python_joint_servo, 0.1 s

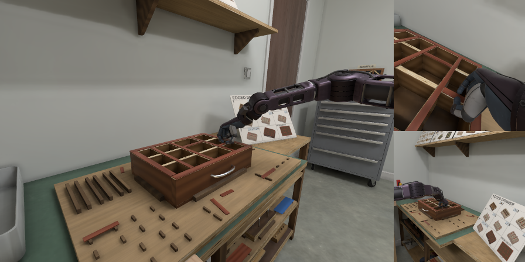R joints 99 6 -110 72 82 -38 65, 589 144 98, -10 31 -94, 95 31 0, 3, tips 14 26 91, 15 46 92, 6 38 53, -8 36 47, -18 35 43. Torso joints 552. Base. Camera 17 510 322, 89 -39 -25, -40 -92 0
arm.servo_j([1.731, 0.101, -1.918, 1.265, 1.430, -0.665, 1.128])
arm.gripper.move(0.003)
arm.move_thumb(0.014, 0.026, 0.091)
arm.move_index(0.015, 0.046, 0.092)
arm.move_middle(0.006, 0.038, 0.053)
arm.move_ring(-0.008, 0.036, 0.047)
arm.move_little(-0.018, 0.035, 0.043)
torso.move(0.552)
base.move(0.000, 0.000, 0.000)

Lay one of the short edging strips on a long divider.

arm.servo_j([1.734, 0.104, -1.918, 1.271, 1.429, -0.667, 1.131])
arm.gripper.move(0.008)
arm.move_thumb(0.014, 0.021, 0.091)
arm.move_index(0.015, 0.051, 0.092)
arm.move_ring(-0.008, 0.034, 0.047)
arm.move_little(-0.018, 0.035, 0.042)
